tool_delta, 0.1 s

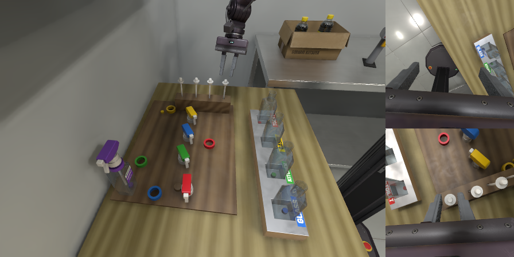R 123 370 674, -16 91 -39, -93 0 37, 28. L 364 175 52, 0 100 0, -74 0 67, 110. Base. Camera 562, -1 70 71, 100 2 0

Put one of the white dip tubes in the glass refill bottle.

R497500505 L500500500500500500500 B500500500
